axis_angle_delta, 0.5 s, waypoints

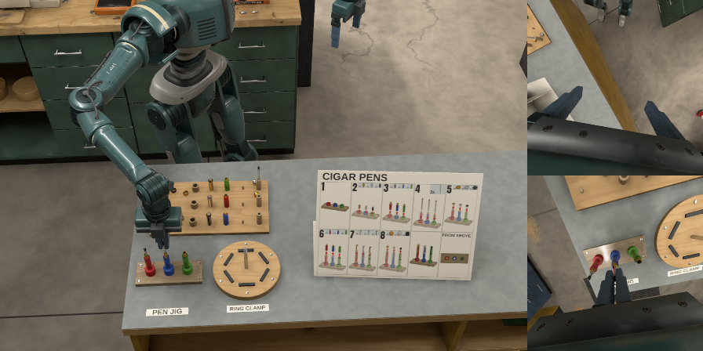R 410 -614 141, 0 -2 -100, 80 60 -1, 5. L 479 149 375, 0 0 -100, 0 100 0, 110. Base. Camera 1190 -1234 1441, -40 54 -74, 81 58 -1

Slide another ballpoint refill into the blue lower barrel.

right position: 0.0 0.0 -1.3; gripper: 0.0
base: 0.0 0.0 0.0
